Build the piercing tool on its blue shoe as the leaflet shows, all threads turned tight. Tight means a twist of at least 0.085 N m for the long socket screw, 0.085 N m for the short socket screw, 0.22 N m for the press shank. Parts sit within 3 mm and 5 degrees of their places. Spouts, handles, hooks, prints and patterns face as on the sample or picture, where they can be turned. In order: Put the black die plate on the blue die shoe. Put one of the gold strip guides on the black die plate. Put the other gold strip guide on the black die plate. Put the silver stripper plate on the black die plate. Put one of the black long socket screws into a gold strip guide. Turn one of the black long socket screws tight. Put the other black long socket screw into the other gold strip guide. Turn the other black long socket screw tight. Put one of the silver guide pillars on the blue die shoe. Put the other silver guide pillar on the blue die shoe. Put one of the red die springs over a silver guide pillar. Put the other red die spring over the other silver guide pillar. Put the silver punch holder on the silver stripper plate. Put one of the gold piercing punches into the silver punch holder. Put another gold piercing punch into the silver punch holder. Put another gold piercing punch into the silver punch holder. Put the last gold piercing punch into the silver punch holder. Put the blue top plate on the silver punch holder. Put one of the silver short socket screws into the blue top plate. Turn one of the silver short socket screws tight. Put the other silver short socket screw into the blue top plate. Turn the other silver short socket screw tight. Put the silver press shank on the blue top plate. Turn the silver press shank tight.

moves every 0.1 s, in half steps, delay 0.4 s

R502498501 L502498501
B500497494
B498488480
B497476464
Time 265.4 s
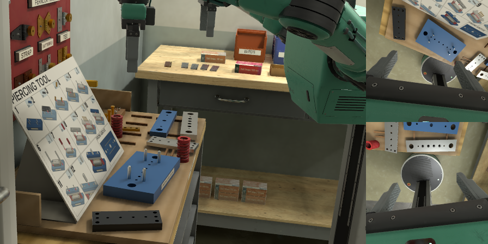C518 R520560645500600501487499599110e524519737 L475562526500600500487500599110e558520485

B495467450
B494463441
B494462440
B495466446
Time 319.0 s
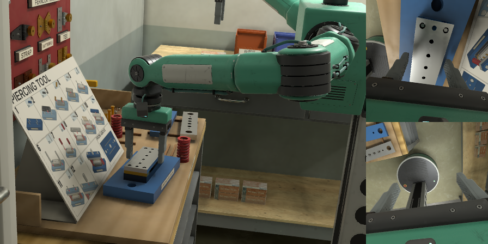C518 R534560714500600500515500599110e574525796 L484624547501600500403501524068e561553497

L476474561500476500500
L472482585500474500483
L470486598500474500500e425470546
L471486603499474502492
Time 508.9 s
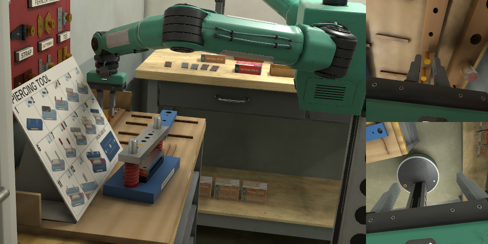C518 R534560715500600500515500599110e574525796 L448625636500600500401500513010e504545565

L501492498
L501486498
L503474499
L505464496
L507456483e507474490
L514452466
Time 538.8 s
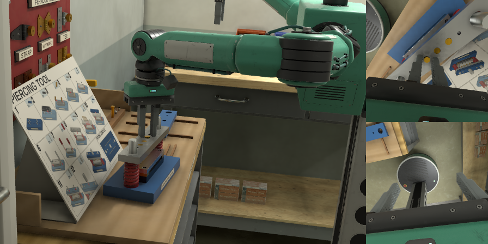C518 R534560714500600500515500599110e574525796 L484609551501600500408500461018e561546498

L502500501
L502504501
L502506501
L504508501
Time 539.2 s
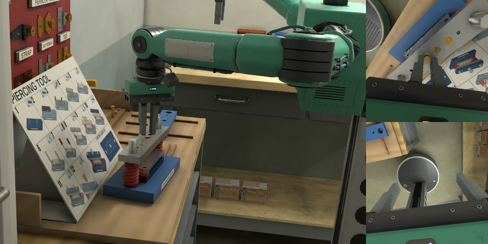C518 R534560714500600500515500599110e574525796 L484608551500600500408500461000e561546498

L504512501
L503514499
L503518499
hold
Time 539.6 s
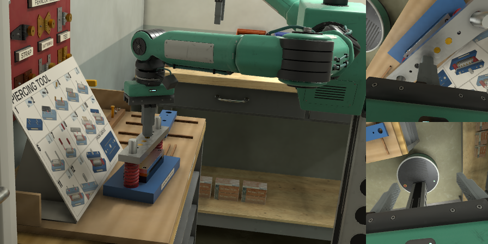C518 R534560714500600500515500599110e574525796 L484610551500600500408500461000e561547498

hold
L503508499
L503502499
L503492499
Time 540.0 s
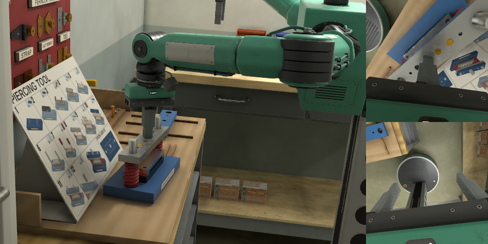C518 R534560715500600500515500599110e574525796 L485611551500600500408500461000e561547498

L502480501500498500500
L495462511500486500500
L486454524500474500510
L476458546500468500508
L469468566500464500510
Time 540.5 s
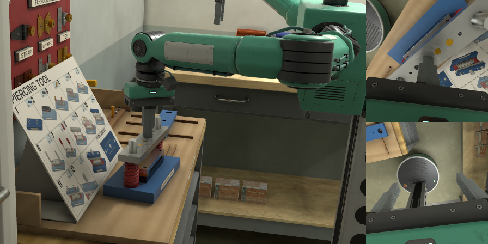C518 R534560714500600500515500599110e574525796 L484609551500600500408500460000e561547498

L470480584500464500500e435454545
L473490593499464502505
L477496598499464502500
L477504601500464500504
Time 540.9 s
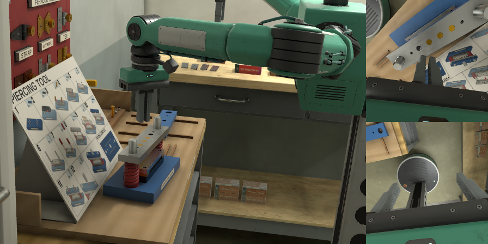C518 R534560714500600500515500599110e574525796 L479601560501600500420501440010e552541503

L478508604502462501500
L480510605502462501504e433476573
L481512603500464500500e436476580
L481514603500464500503e438482584
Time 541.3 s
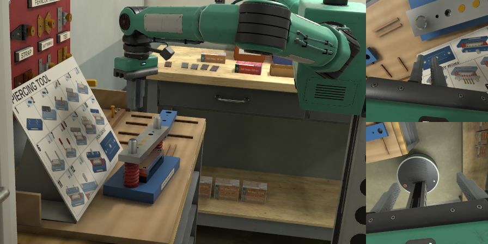C518 R534560714500600500515500599110e574525796 L473600581501600499440500420019e537533515

L481518603501464503500
L481518603501464503500
L479520602500464500500
L476520602500464500500
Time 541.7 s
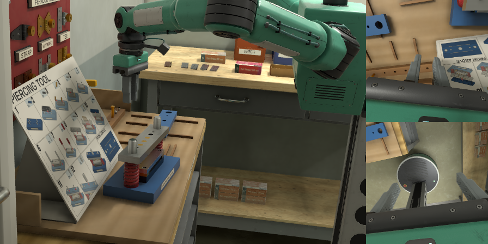C518 R534560715500600500515500599110e574525796 L468603604501600500465500406026e523528533

L473520600502464501500
L473520597502464501500
L470522593502464501500e468514601
L468522587501464503500
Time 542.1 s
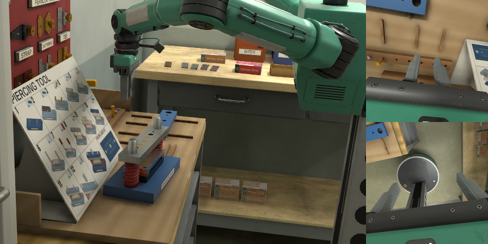C518 R534560715500600500515500599110e574525796 L462608628501600499492499400026e512528553

L468522572499464502500
L472524556500468500500
L481524531502476501500
L492522512501486503500
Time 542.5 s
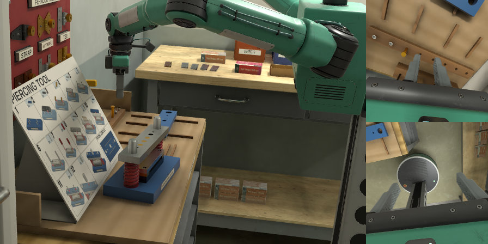C518 R534560715500600500515500599110e574525796 L455613649501600500520500402026e505531574

L500512500502494501500
hold
hold
hold
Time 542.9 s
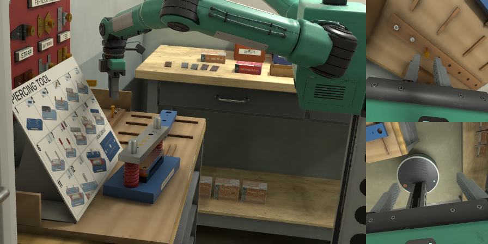C518 R534560715500600500515500599110e574525796 L451619657501600500538499407026e502536585

hold
hold
L502498497
L502500494
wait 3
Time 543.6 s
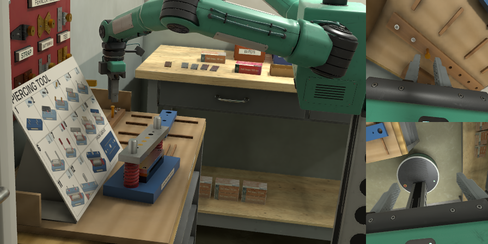C518 R534560715500600500515500599110e574525796 L451620657501600500538500408026e502536584

L503506499
L503514499
L503524499
L501530498
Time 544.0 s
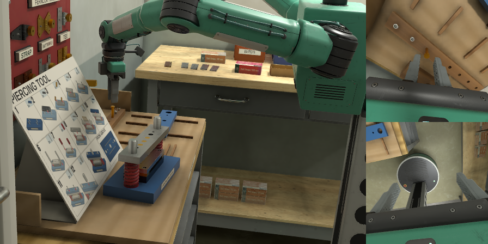C518 R534560715500600500515500599110e574525796 L451620657501600500538500408026e502536584

L501526498
L501516498
hold
L504500498
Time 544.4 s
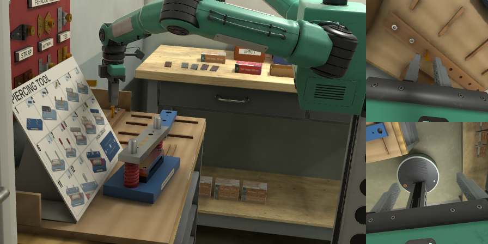C518 R534560715500600500515500599110e574525796 L451624657501600500538500408026e502539585

L504498498500498500474
L501498498
hold
hold
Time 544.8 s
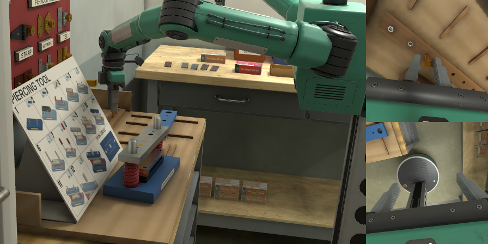C518 R534560715500600500515500599110e574525796 L451627657501600500538500408026e501540585

hold
hold
L501494498
L501488498
L500486500497500501500
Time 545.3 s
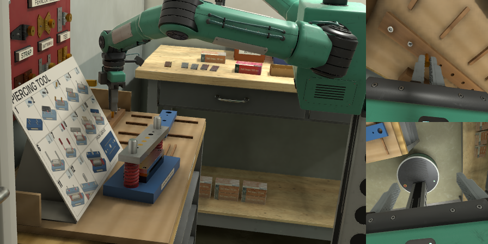C518 R534560715500600500515500599110e574525796 L451628657501600500539499408010e501541585

L501482503491500499500
L498480506488500497500
L497478508488500497500
L499478502502500504500
L502476494519500511500
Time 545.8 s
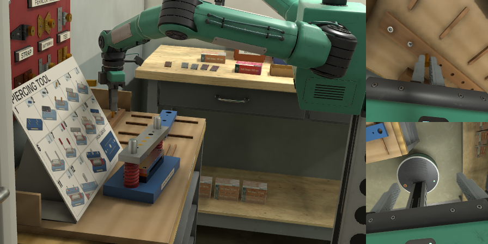C518 R534560715500600500515500599110e574525796 L451627657503600497539496408010e501540587

L505476489527500514500
L507476486525500512500
L505476489511500505500
L503476495495500497500
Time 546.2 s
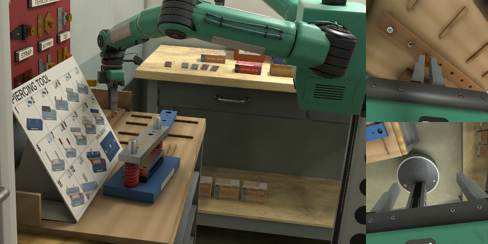C518 R534560715500600500515500599110e574525796 L451627657502600498539497408010e501540586

L502476501486500495500
L499476504486500495500
hold
hold
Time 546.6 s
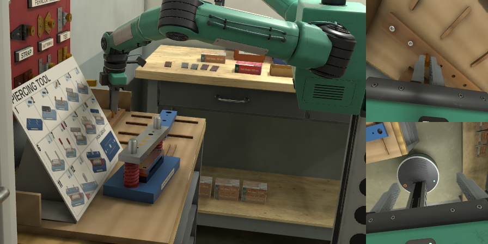C518 R534560715500600500515500599110e575525796 L451627656498600507539507408010e502540579

L500476500501500503500
hold
L500476500499500502500
L499478504489500498500
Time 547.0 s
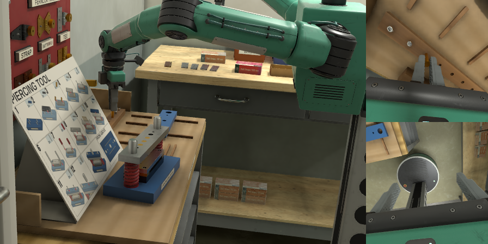C518 R534560715500600500515500599110e574525796 L451627657501600500539500408010e502540584

L497480508482500495500
L499478504497500501500
L502478497518498510500
L505478489527498514500
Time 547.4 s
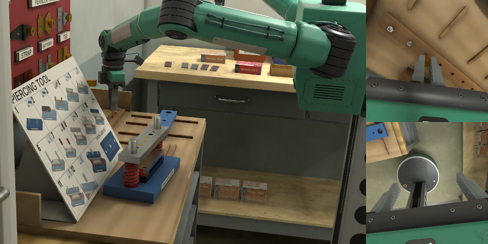C518 R534560715500600500515500599110e575525796 L451627657503600496538495408010e501540587

L507478486525500512500
L505478489509500504500
L503478495493500496500
L502478501486500495500
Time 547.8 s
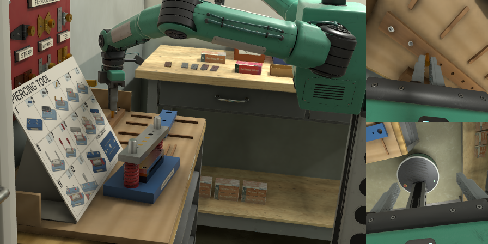C518 R534560715500600500515500599110e575525796 L451627657499600503539503408010e502540582

L501478503488498497500
L501478503494498498500
L502478501497500501500
hold
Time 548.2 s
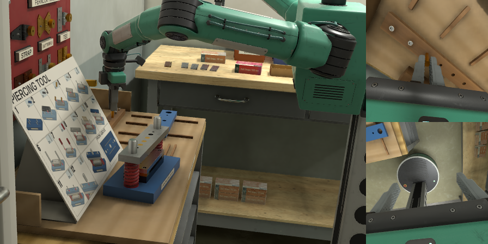C518 R534560715500600500515500599110e575525796 L451627656500600503538503408010e502540582

hold
L499480504489500498500
L497480508482500495500
L502480504496500499500e501496520
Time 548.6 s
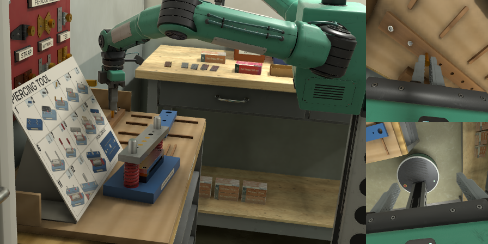C518 R534560715500600500515500599110e575525796 L451627657501600499539499408010e502540585

L508500491517500507500e502496458
L510506482528500509500e502502429
L508506481526500508500e504502437
L506502492511500502500e500506478
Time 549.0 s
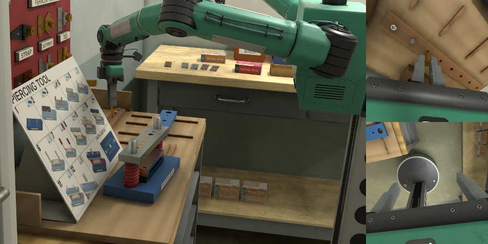C518 R534560715500600500515500599110e574525796 L450623658502600493539492408010e502539590

L503500499492500497500
L501500506485500494500
L500498507486500495500
L501498503492500497500
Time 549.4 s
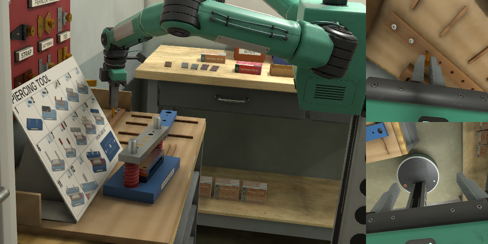C518 R534560714500600500515500599110e574525796 L451624656497600509539510408010e502538578

hold
hold
hold
L504484498
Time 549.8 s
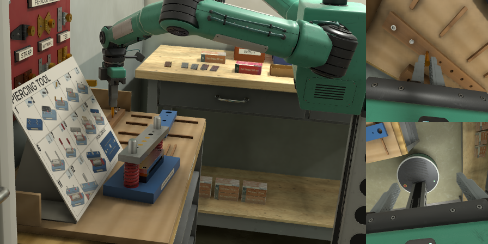C518 R534560715500600500515500599110e574525796 L450624657500600500539500408010e502538585

L506472495
L511466476
L520464453500502500500
L528464427
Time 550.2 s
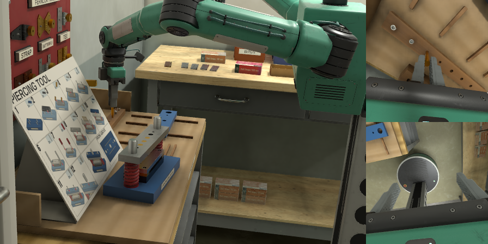C518 R534560715500600500515500599110e574525796 L451623657500600500539500408010e502538584

L533464409
L533464402
L531466400
L529468401e537478417
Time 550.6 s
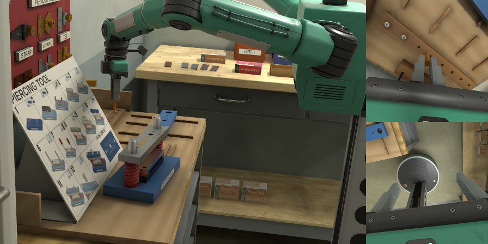C518 R534560715500600500515500599110e574525796 L454616648500600500538500408010e505532574

L527466400498498499500
L525464399
L524466398500498500500
L523468399500496500500
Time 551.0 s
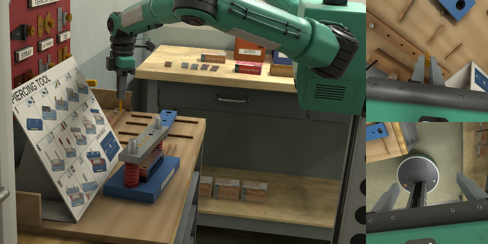C518 R534560715500600500515500599110e574525796 L461609626500600500538500408010e513526553

L523468399
L529470401498498499500
L533474402e558526426
L537478402
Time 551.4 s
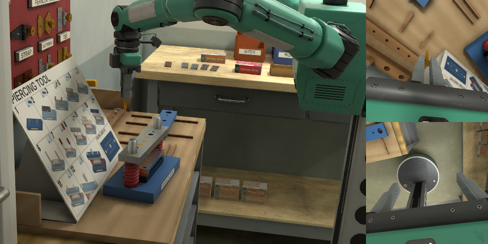C518 R534560715500600500515500599110e574525796 L466601603500600500540501408010e524524533

L542482403
L548486404
L549490410500502500500
L544498424
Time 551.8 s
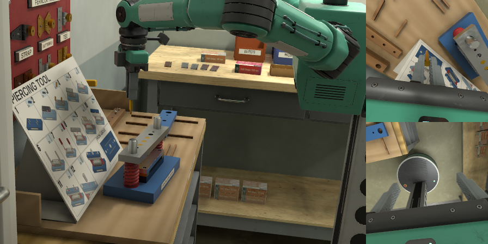C518 R534560715500600500515500599110e574525796 L473596582500600500541500409010e538529516

L538506441498502499500
L524514465498504499500
L512516486
L505510496
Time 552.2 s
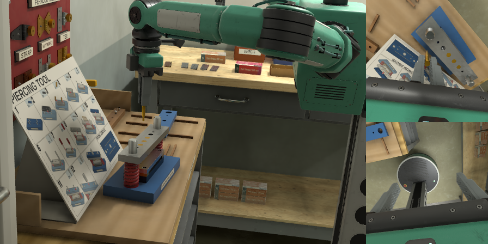C518 R534560714500600500515500599110e574525796 L483594562500600501540501408010e555538502

hold
hold
hold
hold
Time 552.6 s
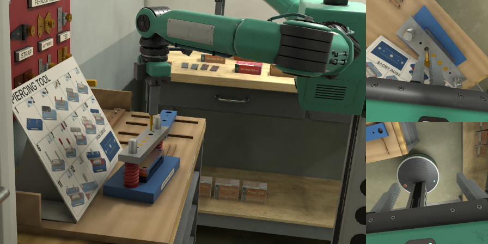C518 R534560714500600500515500599110e574525796 L486598557500600500539500408010e559542499

hold
L501496506
hold
hold
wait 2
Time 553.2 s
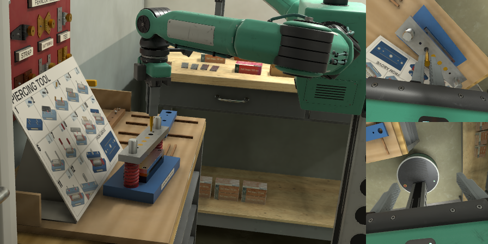C518 R534560714500600500515500599110e574525796 L486598557500600500539500408010e559542499

L502502501
L502506501
L502508501
L503508502
L503508502
L503508499
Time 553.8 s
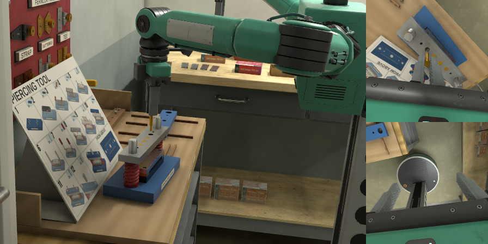C518 R534560714500600500515500599110e574525796 L486598557500600500539500408010e559542500

L503508499
L502508501
L502508501
L502510501
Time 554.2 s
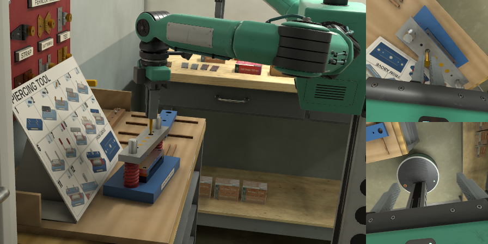C518 R534560714500600500515500599110e574525796 L486600557500600500539500408010e559542499

L503512502501500498500
L503514502
L503518502
L503518502
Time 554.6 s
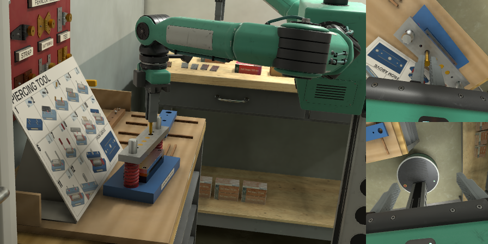C518 R534560714500600500515500599110e574525796 L486602557500600500539500408010e559543499

L502518501
L502516501
L502516501e494514501
L502518501e499516497
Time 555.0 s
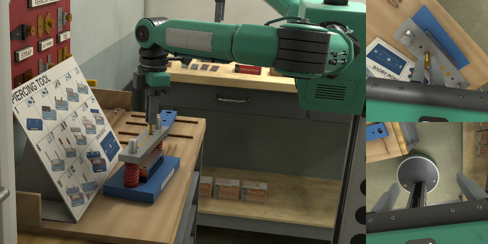C518 R534560714500600500515500599110e574525796 L486604557501600500539499408010e558543500

L502518501
L502516501
L502516501
L502516501
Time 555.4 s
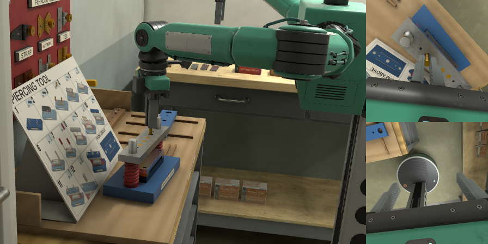C518 R534560715500600500515500599110e574525796 L486606557501600500539499408010e558545499

hold
hold
hold
L502504501
